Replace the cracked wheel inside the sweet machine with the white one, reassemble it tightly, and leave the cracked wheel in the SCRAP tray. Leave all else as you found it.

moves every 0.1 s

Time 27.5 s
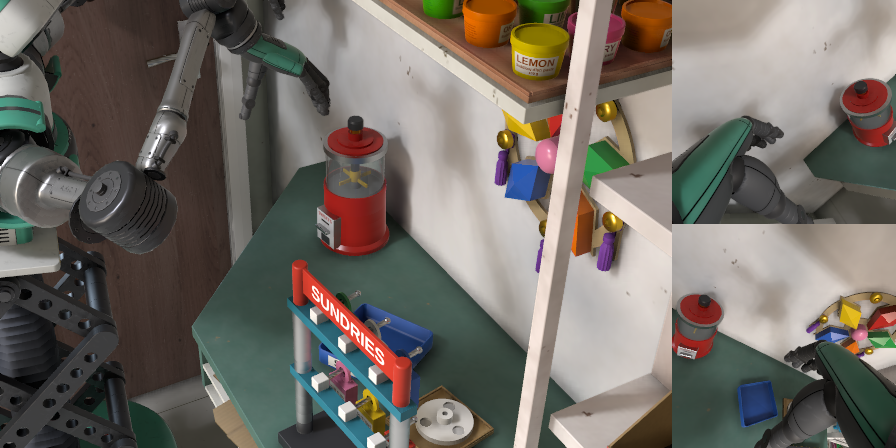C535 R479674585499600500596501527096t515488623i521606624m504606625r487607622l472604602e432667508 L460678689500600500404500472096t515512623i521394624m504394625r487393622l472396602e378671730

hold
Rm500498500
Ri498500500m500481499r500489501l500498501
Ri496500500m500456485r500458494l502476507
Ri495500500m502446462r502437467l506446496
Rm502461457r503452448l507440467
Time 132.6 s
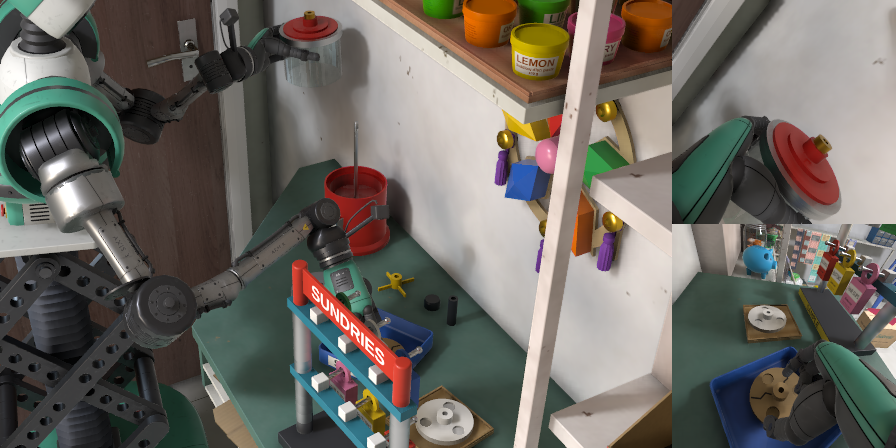C535 R516769564541591502505500400034t515513624i515582625m506544574r490540566l478539559e432730532 L487695694597512520521500402096t514514622i520389620m503390625r487390621l471396603e399741706

R515482472500504500500
R521493460500506500500e504488491
R525498453500506500500e504487491
R527498450500506499500e505488493
R526498449500506500500
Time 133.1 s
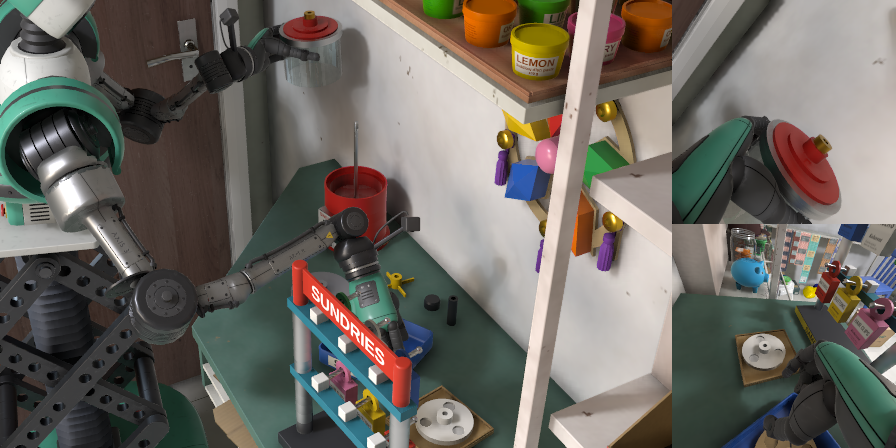C535 R526764544540591499496500400034t515513624i515581625m506544574r490540566l478539559e434724528 L487695694597512520521500402096t514514622i520389620m503390625r487390621l471396603e399741706

R526499450500506500500
R525501452500506500500
R521505459499506499500
R514511473
R507514487500502499500
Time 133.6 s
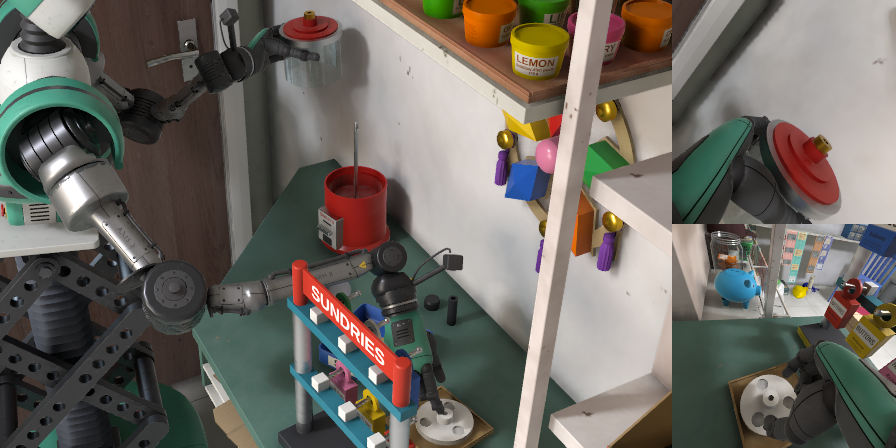C535 R537765523540591495487500401034t515513624i515581625m506544574r490540566l478539559e438722530 L487695694597512520521500402096t514514622i520389620m503390625r487390621l471396603e399741706

R502509495
hold
R499500500
hold
hold
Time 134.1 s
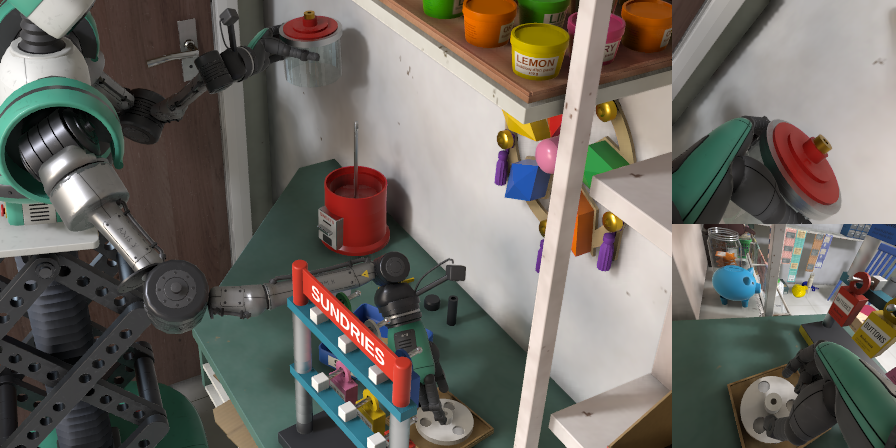C535 R538769521541591495486500401034t515513624i515581625m506544574r490540566l478539559e439722531 L487695694597512520521500402096t514514622i520389620m503390625r487390621l471396603e399741706

R502506501i500499500
R503513502499500500500t500506500i500493500
R502516502t500511500i500488500
R501513501t500511500i500488500
R499508500t500510500i500488500
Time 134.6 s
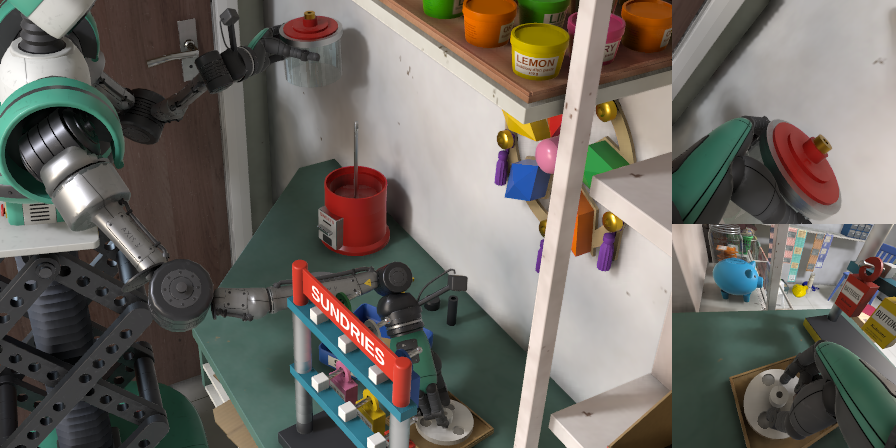C535 R539774521540591494486500401019t515523624i515570625m506544574r490540566l478539559e440724534 L487695694597513520521500402096t514514622i520389620m503390625r487390621l471396603e399741706

Rt500510500i501488500 Lt498474504i502507502m503516501l500503502
Rt500510500i501492500
R500499500t500501499i500497499
Rt501506498i501492497m500500499r500500498l501500499
Rt502511496i502487495m500500497r500500497l501500497
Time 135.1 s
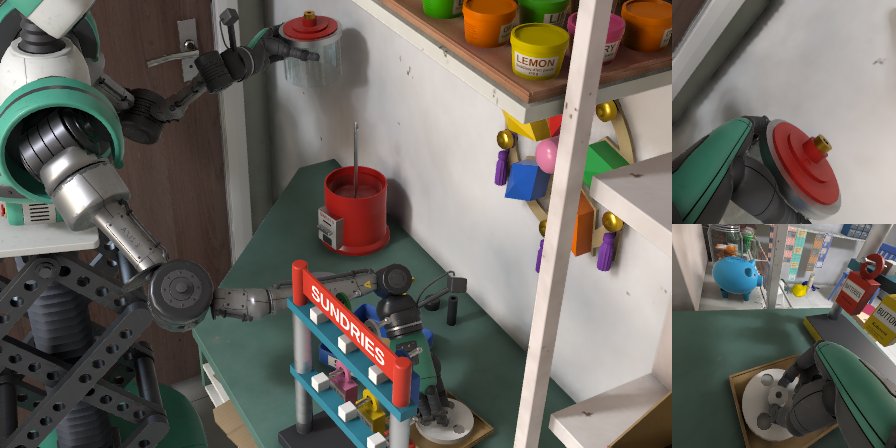C535 R539775521540591494486500401011t515527625i515562625m506544573r490540565l479539559e440724534 L487695694597512520521500402096t513514622i521389620m503390625r487390621l471396603e399741706

Rt502514496i502487496r500500497
Rt501516496i502486496m500500497r500500497l501500497
Rt501511498i501491498m500500497r500500497
Ri501490497m500500497r500500497l500500498
Rm500500497r500500497l500500498
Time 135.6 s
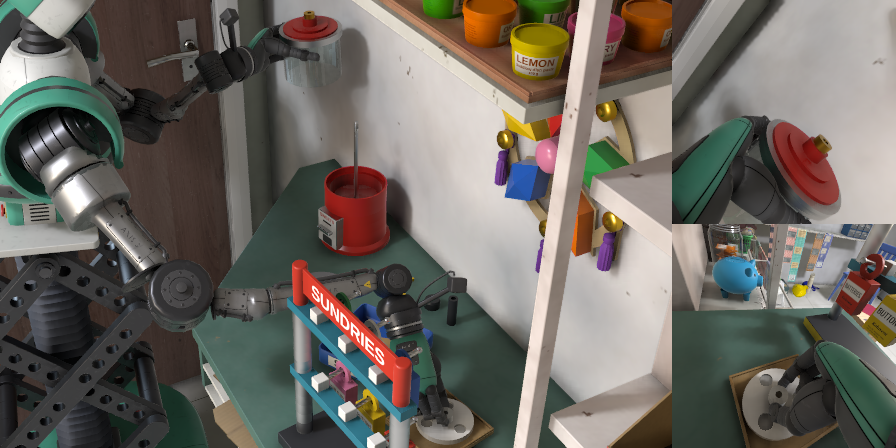C535 R539775521540591494486500401010t515528625i515563626m506544568r490540560l479540554e440724534 L487695694597512520521500402096t513514622i521389620m503390625r487390621l471396603e399741706

Rm500500497l500500498
Rm500500497r500501497l500501498 Lt500475505i501507503m502516502l500504502
hold
Rt501508498i501492498m500500498
Rt500503499i500497499m500500501r500499501
R499498499t500499500i500501500l500499501 Lt500473505r500505501l500502501
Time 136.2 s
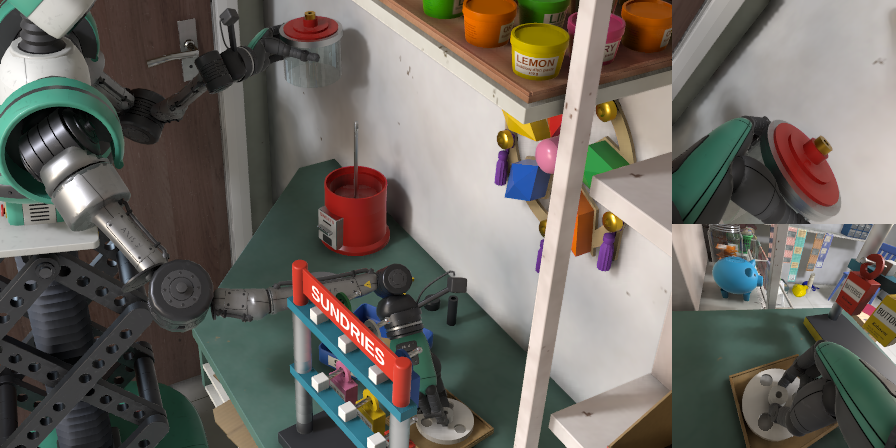C535 R539775521540591494486500401010t515528625i515563626m506544565r490541557l479541552e440724534 L487695694597512520521500402096t513515621i520389621m503391625r487391621l471397603e399741706

Rt500499500i500501500
Rt500498500i500502500
Rt500498500i500502500
Rt501496500i500505500m500500501r500500502l501500501
Rt501499500m500500502l500500502
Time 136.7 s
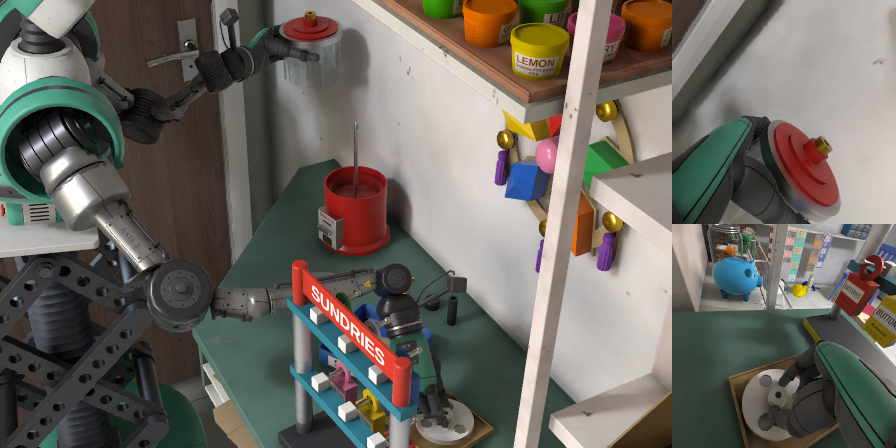C535 R539775521540591494486500401015t514525625i515566626m506544566r490540559l478540553e439724534 L487695694597512520521500402096t513515621i521389621m503391625r487391621l471396603e399741706

Rm500500502r500501504 Lt502474505i500506502r500505501
Rt500505500i500495500m500499507r500501506l500500506
Rt500506500i500494500
Rt500506500i500493500
Rt500505500i500493500
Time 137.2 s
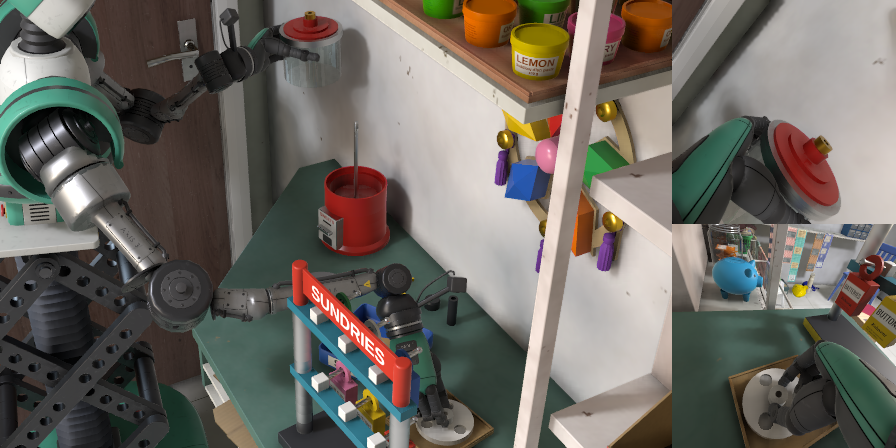C535 R539775521540591494486500401011t515528625i515565626m506543574r490540566l478539560e440724534 L487695694597512520521500402096t513515622i520389621m503391625r487391620l471396603e399741706

Rt501505499i501493498l500500499
Rt501510497i502489496m500500497r500500497l500500498
R500500500t501516495i502486494l501500497
Rm500500497r500500497
Rt501516495i502485495m500500497r500500497l501501498
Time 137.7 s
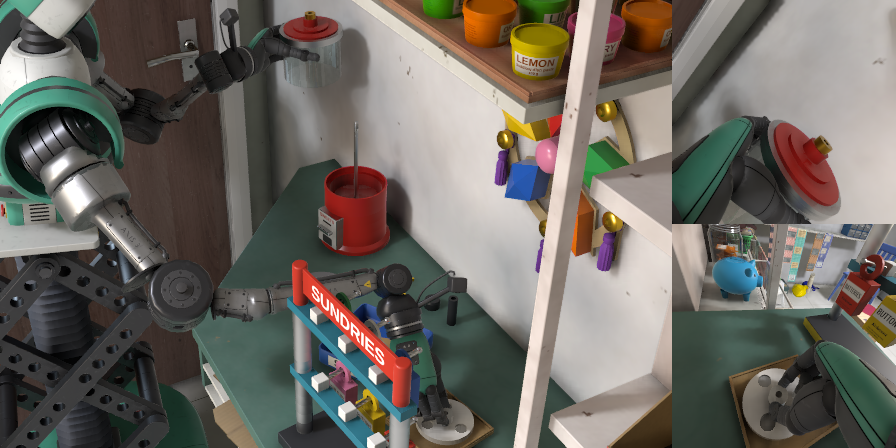C535 R539775521540591494486500401008t515529624i515563625m506543571r490540563l479540557e440724534 L487695694597512520521500402096t513515622i520389621m503391625r487391620l471396603e399741706

Rm500500497l501500498
Rt502515496m500500497r500500497l500500498
hold
Rm500500497r499500497l500500498
R499498500
R499492500m500500497r500501498l500501498 Lt502473505r500504501
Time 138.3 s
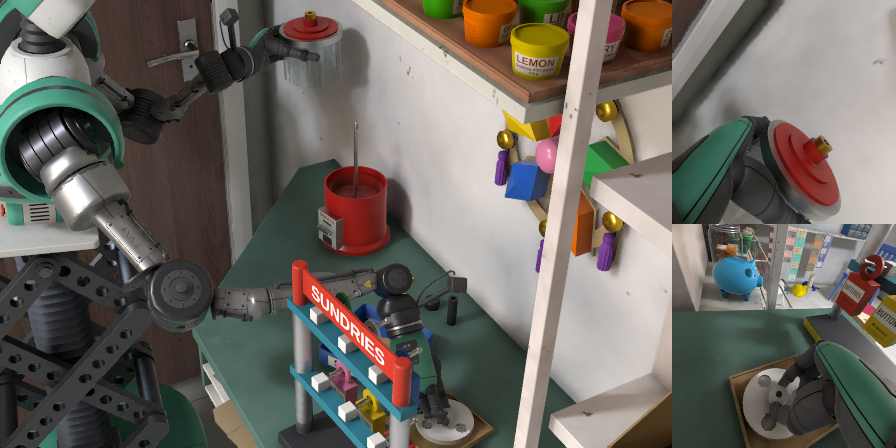C535 R539775521540591494486500401008t514530624i515563625m507543566r490540558l479540553e440724534 L487695694597512520521500402096t513515622i520389621m503391625r487391620l471396603e399741706

R499484500e501493494
R499473501500499500500
R498464505500497500500m500501499r499501499l500501499
R495459516500493500500
R492458528500488500500
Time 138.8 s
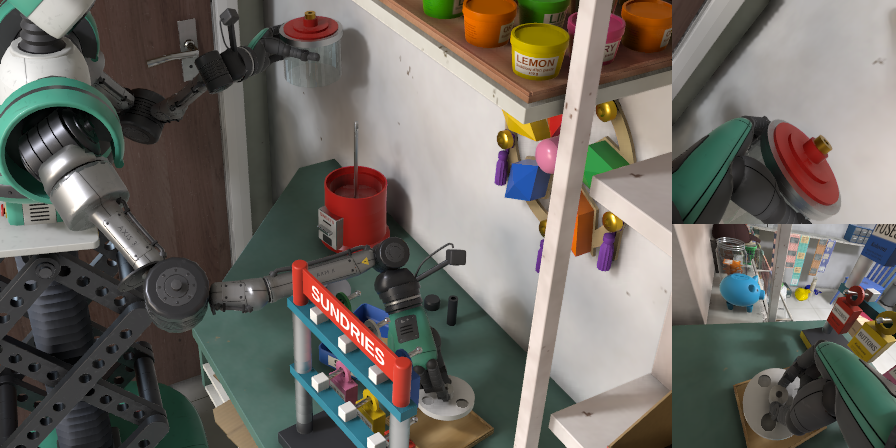C535 R539761524541591496490500400009t514530624i515563625m507544563r490542557l478542552e439720529 L487695694597512520521500402096t514515622i520389620m503390625r487390620l471396603e399741706

R490461538500484500500m500501499r500502499l500500499
R489465542500482500500
R488469545500481500500e497492491
R488470546500480500500
R488469546500480500500
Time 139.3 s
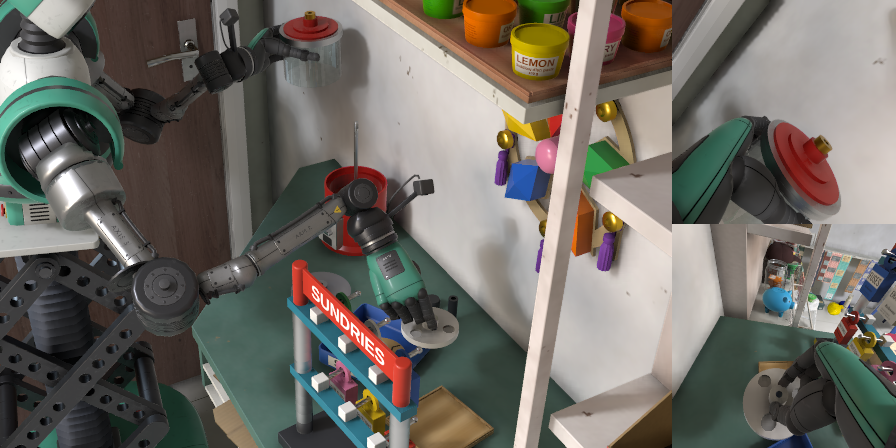C535 R534744546540591508521499402009t514530624i515563625m507545563r490543556l478542551e436717524 L487695694597512521521500402096t514515622i520389620m503390625r487390620l471396603e399741706

R488469546501480501500
R489469545501481500500
R489469546500481500500
R488470546500481500500e510496507
R489471547500480500500e512495509
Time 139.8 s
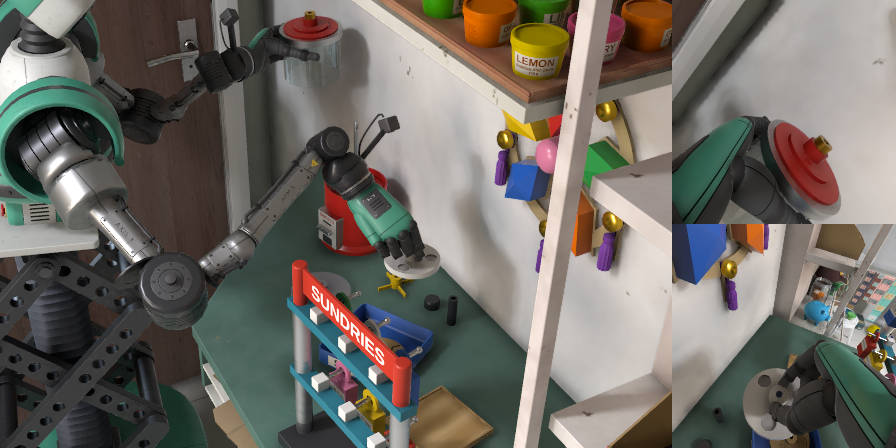C535 R528729570535591521552499415009t514530624i515563625m507545563r490543556l478542551e440715526 L487695694597512521521500402096t514515622i520389620m503390625r487390620l471396603e399741706

R488473548500480500500
R488475549500480500500
R488477549501481500500
R488480550501481500500
R488482551501480499500
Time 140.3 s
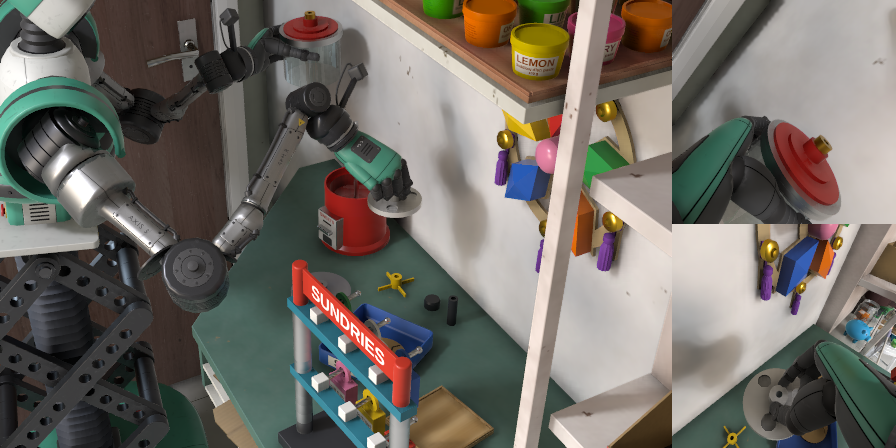C535 R522717595525591531578500437009t514530624i515563625m507545563r490543556l478542551e447715535 L487695694597512521521500402096t514515622i520389620m503390625r487390620l471396603e399741706

R487484552500480499500e515498522
R487486553500481500500e515497524
R487487553500481500500e515497527
R488487553501481500500e514497528
R487487553501481500500
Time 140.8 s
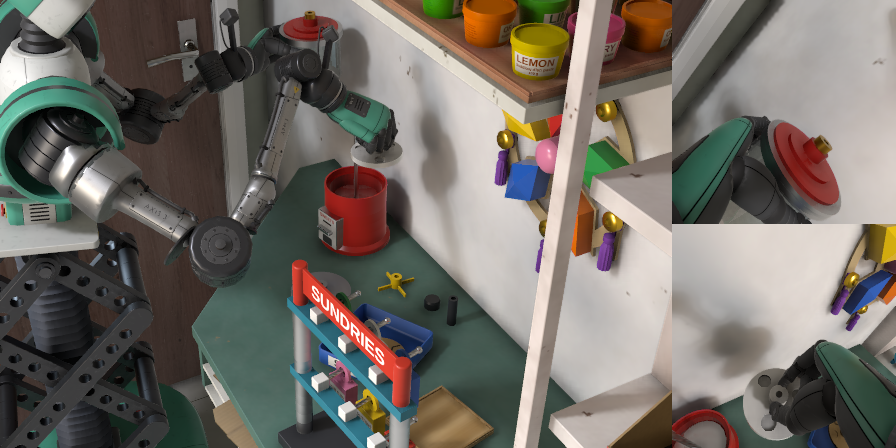C535 R516710623513591538594500467009t514530624i515563625m507545563r490543556l478542551e455713548 L487695694597512521521500402096t514515622i520389620m503390625r487390620l471396603e399741706

R488487553501481499500
R487488553500481499500t503515496i502485496
R488491547500483500500
R490496540501485500500 Li500505502r500505502
R494505526501490500500
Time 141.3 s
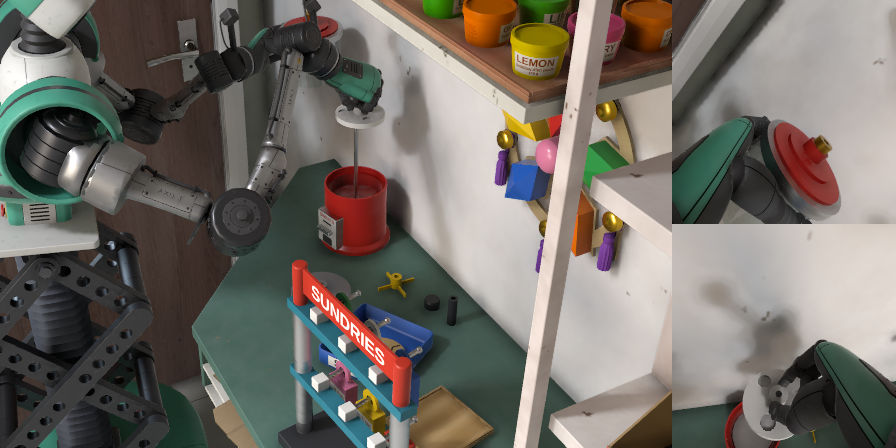C535 R510706648501591541600500497009t515530624i515563626m507545562r490543556l478542551e460711563 L487695694597512521521500402096t514514622i520389620m503390625r487390620l471396603e399741706

R496512514501495499500
R498510504 Lr500507502
R499504500
R500499499500500500500
R499499500
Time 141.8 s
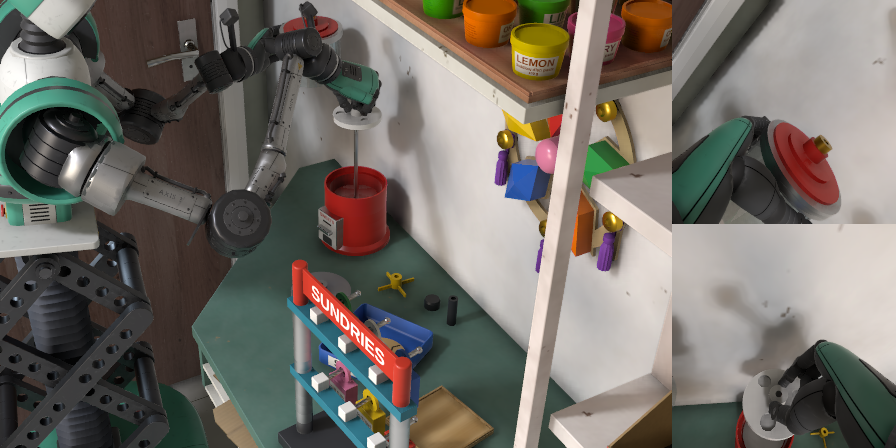C535 R510709652500591541600499502009t515530624i515563626m507545562r490543556l478542551e460713565 L487695694597512520521500402096t514514622i520388620m503390625r487391621l471396603e399741706

hold
R499501500
R499503499
R499504499
R499504499
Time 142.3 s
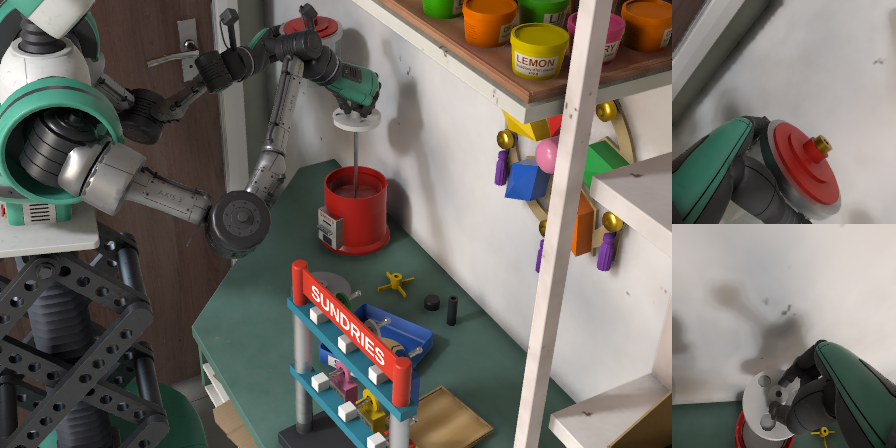C535 R510710652499591541600500502009t515530624i515563626m507545562r490543556l478542551e459714564 L487695694597512520521500402096t514514622i520388620m503390625r487391621l471396603e399741706

R499504500
R499504500 Lt500474505
R499504500
R499504499
Lm503515502
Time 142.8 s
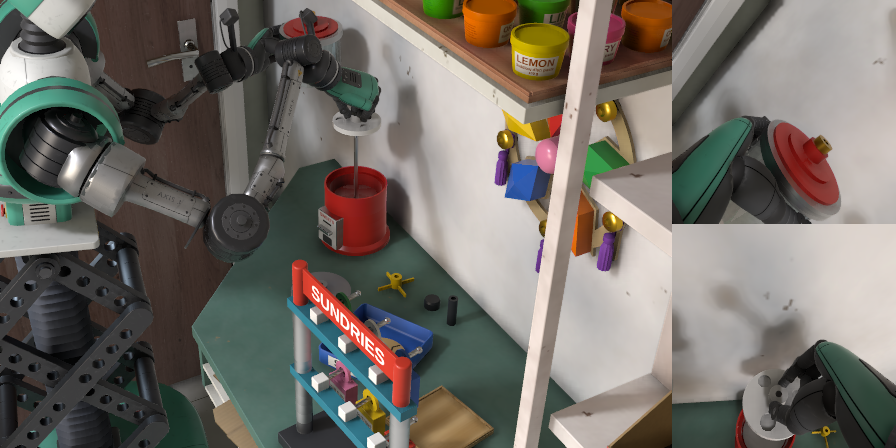C535 R510713652499591541600500502009t515530624i515563626m507545562r490543556l478542551e459715564 L487695694597512520521500402096t514515622i520389620m503390625r487391621l471396603e399741706

hold
hold
R499511500
R499524500e494509492
R499537499e490514489
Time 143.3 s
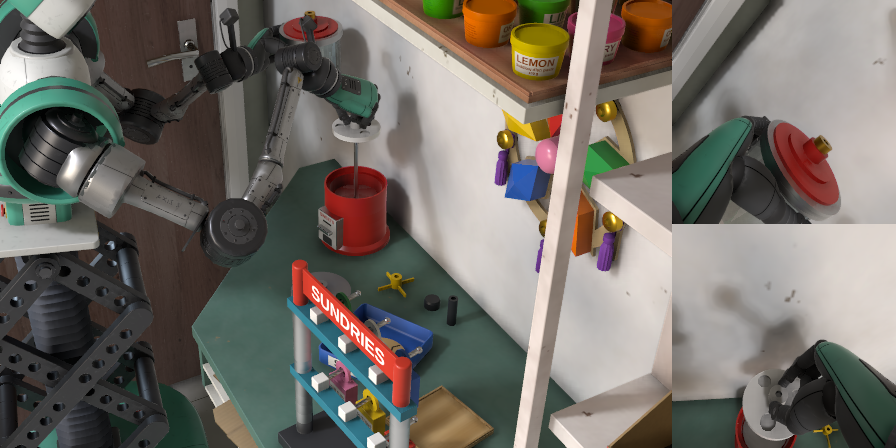C535 R509718652499591541600500502009t515530624i515563626m507545562r490543556l478542551e458717562 L487695694597512520521500402096t514515622i520389620m503390625r487391621l471396603e399741706

R500542499e488516488
R499547499
R499547499
R499546499
R500544499
